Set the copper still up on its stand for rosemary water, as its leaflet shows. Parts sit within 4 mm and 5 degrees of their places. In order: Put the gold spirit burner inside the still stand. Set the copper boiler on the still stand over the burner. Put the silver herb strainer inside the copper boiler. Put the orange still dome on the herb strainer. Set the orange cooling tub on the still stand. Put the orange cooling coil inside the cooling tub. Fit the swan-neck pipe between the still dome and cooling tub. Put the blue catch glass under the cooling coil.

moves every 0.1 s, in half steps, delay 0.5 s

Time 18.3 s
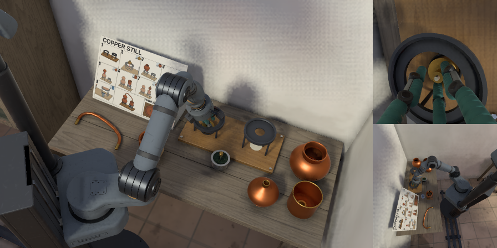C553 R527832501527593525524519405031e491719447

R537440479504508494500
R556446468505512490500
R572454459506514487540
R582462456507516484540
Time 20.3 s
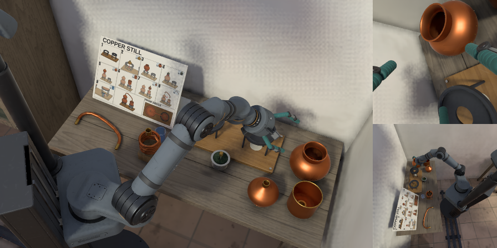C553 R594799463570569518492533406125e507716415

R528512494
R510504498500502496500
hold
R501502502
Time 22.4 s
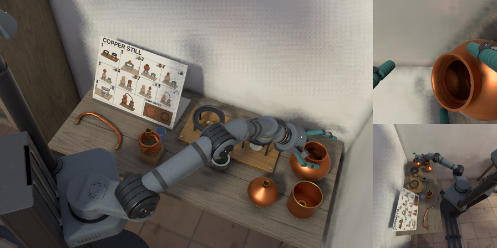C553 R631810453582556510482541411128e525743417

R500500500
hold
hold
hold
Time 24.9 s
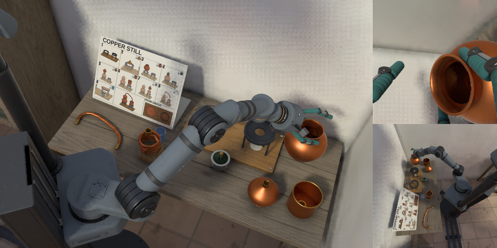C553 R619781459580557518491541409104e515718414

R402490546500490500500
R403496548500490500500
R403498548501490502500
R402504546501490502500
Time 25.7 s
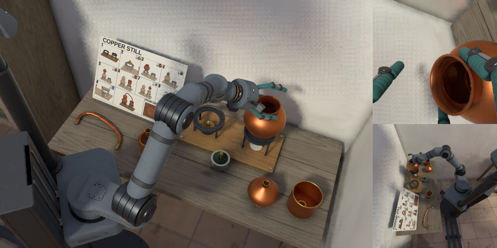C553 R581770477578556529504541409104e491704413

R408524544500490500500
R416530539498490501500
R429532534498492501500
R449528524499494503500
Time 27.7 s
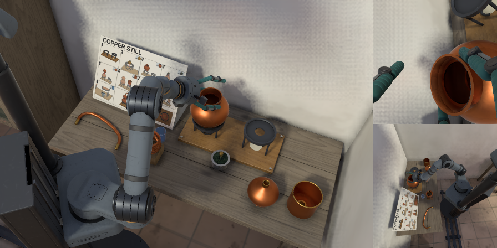C553 R531788503571556543521542412104e472709426

R499498498500500500500
hold
hold
hold
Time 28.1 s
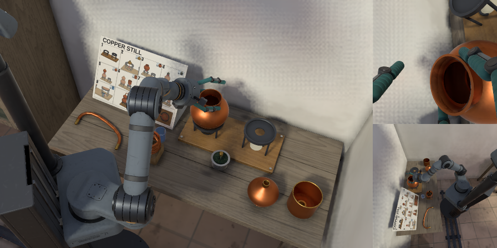C553 R531789503571556543521541411104e472710426

R500500500500500500518
hold
hold
R500500500
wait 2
R497498499
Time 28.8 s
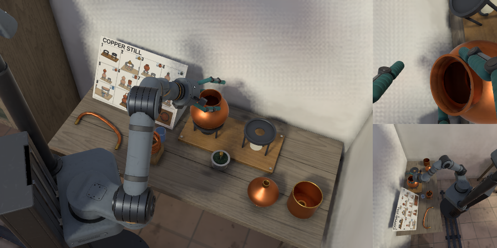C553 R531789503571556543521541411105e472710426

R494494496
R488484492
R478470483501502502500
R470460471501506502500
R464460456499510503500
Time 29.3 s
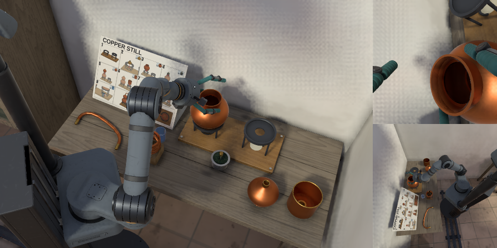C553 R531789503571556543521541411122e472710426

R466472438498514505500
R476496421498516505500
R490522414498518505460
R503548413496520506460
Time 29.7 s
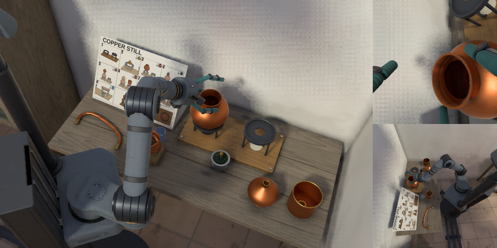C553 R528785500571556543520542411122e470707423

R514566420496520506460
R523578425497520508460
R526582434497520508460
R531584441496518506460
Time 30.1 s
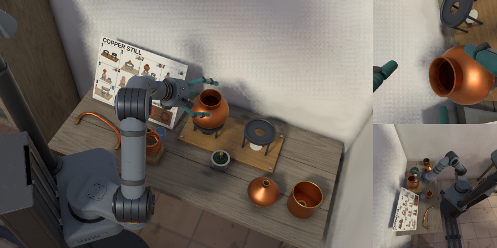C553 R521780488573558536511542410122e465700415

R534584450498518505460
R534580461498516507462e526550522
R530570473498514507500e525548520
R522548485500510504500
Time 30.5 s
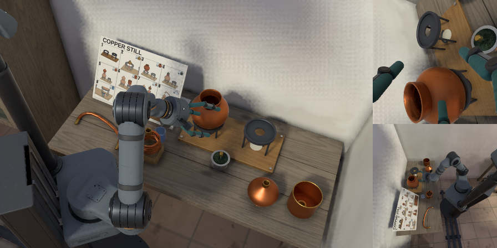C553 R522790472575561526498541409105e465702414

R514528492
R506512498500502500500
R502502499
hold
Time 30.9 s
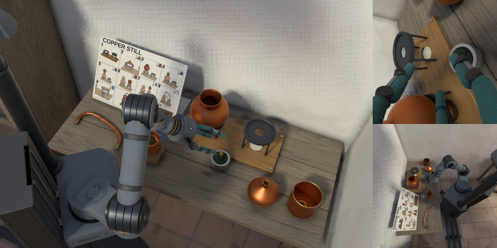C553 R529809460575565514484539409069e470712419

hold
R502504499
R506508500498498501500
R511516500
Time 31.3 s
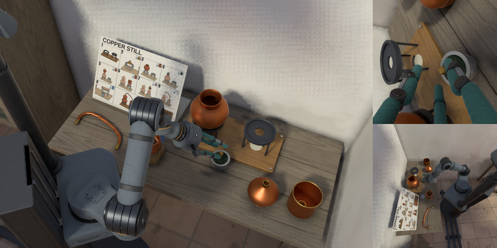C553 R534818457574567509477538410045e473717422

R513522499
R513522499
R513518501
R509514501
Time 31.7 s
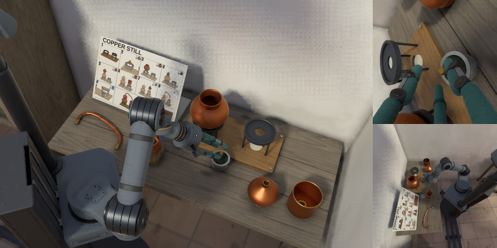C553 R534819457574567509477538410045e473718422

R505510502
R503504501
hold
hold
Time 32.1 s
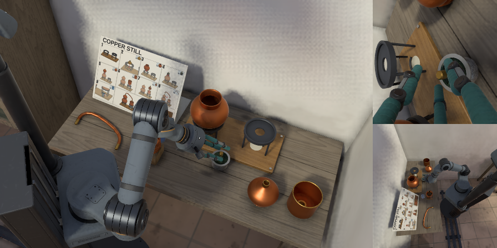C553 R537823457574567509478537410045e475721424

R500500500500500500467
hold
hold
hold
hold
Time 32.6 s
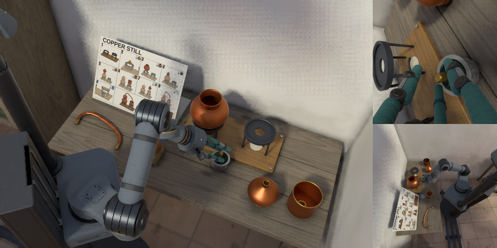C553 R538825457574567509478537410045e476723424

hold
hold
hold
R500498500
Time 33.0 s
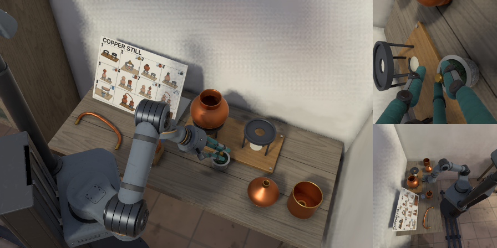C553 R538825457574567509477537410032e476723424

R500490500
R500478500
R498458501500496500500
R499438503500494500500
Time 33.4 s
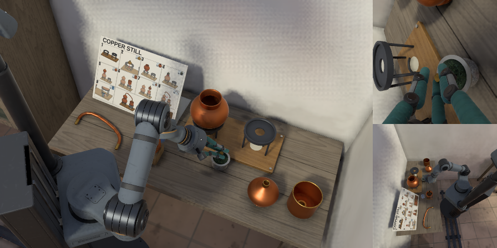C553 R538825457574567509478537410019e476723424

R500416504500490500500
R498404507498486501500
R498398511500484500500
R496396517499482498500
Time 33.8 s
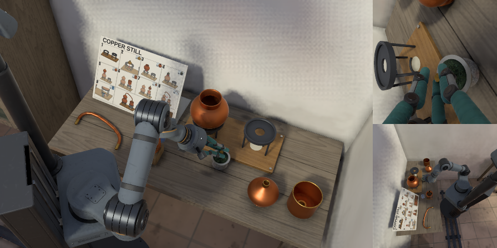C553 R538823457574567509478537410019e476721423

R494396524499482498500
R493398533500482500500
R492402541500482500500
R490410551499482498500
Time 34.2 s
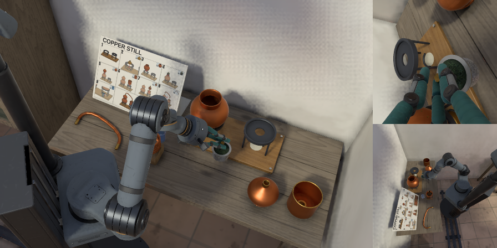C553 R538805458572567515485537408019e475708414

R484422564501482497500
R480432576502482499500
R478452588500482500500
R476472595499482498500
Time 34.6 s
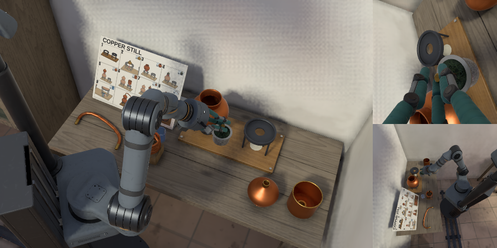C553 R537783463569568525498537407019e473694402

R475494591501482497500
R477508580502484499500
R485514555502488499500
R492514535502492499500
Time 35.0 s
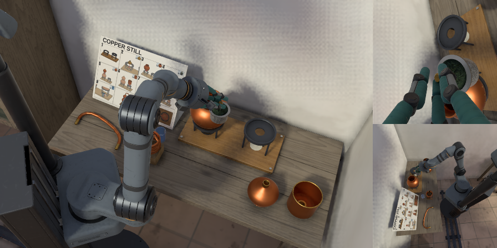C553 R533765477565568534510537408019e472689400

R496508517
hold
hold
hold
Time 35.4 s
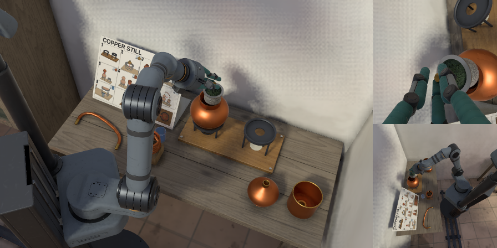C553 R528763496560568542522536409019e473691411

R500506500
R502514499
R501526497498500501500e503512503
R501536497e505516509
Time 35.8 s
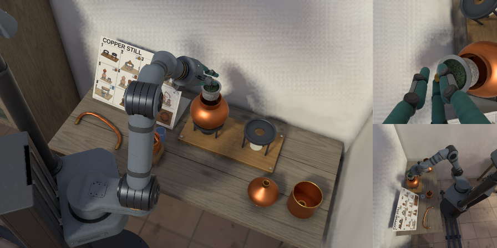C553 R527765501559567545525537411019e473693415

R502544499499498503500e505518509
R500550500
R500548500500500500500
R499540498
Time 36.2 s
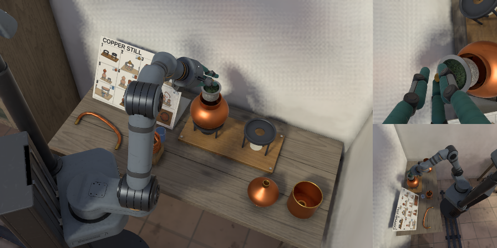C553 R527766501559567545525537411019e473693415

R499532498
R500528500
R500522500
R500516500
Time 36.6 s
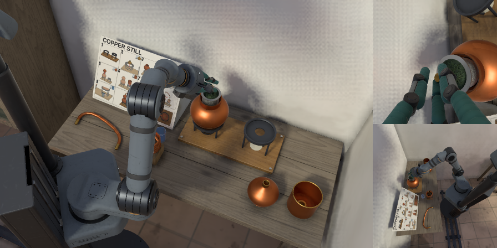C553 R527776500558569544525536410019e474697417

R499512498
R499508498
hold
hold
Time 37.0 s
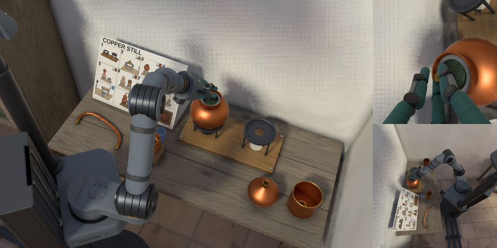C553 R527784500558568544525536410019e474701420

R500500500500500500511
hold
hold
hold
